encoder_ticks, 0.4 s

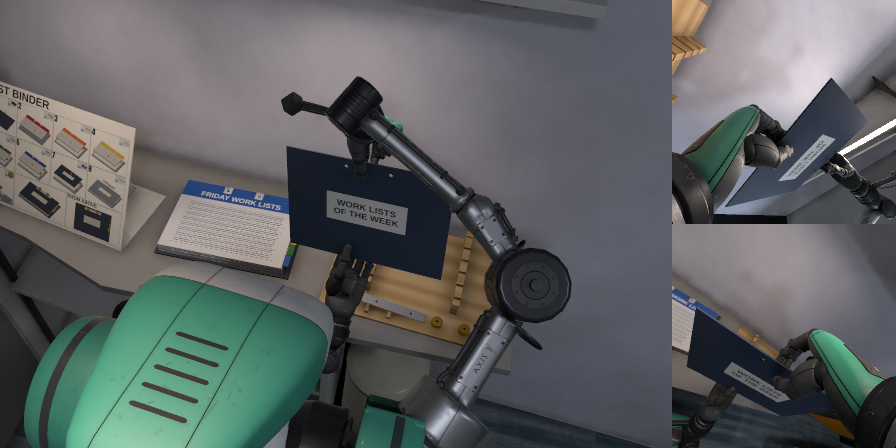R joints 126 28 -87 89 86 -100 61, 489 -74 1298, -8 -11 -99, 99 -9 -7, 18, tips 15 30 125, 24 64 126, 7 63 125, -10 40 64, -22 39 57. L joints 55 10 -99 86 -78 -93 -81, 452 -64 1113, 23 -11 97, -97 -6 23, 0, tips 16 -42 124, 20 -54 126, 4 -52 124, -13 -49 121, -28 -51 109. Torso joints 318. Base. Camera -248 -171 2050, 62 12 -77, 25 -97 5
3476,2365,1062,3063,3025,907,2743,18,15,30,125,24,64,126,7,63,125,-10,40,64,-22,39,57,2671,2163,922,3027,1155,989,1124,0,16,-42,124,20,-54,126,4,-52,124,-13,-49,121,-28,-51,109,318,0,0,2048

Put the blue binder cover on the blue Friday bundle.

3486,2347,1069,3029,3029,897,2727,18,15,30,125,24,63,126,6,63,125,-10,40,66,-21,39,60,2659,2199,921,3058,1165,994,1129,0,19,-77,104,19,-30,114,5,-45,121,-12,-46,119,-28,-51,109,318,0,0,2048
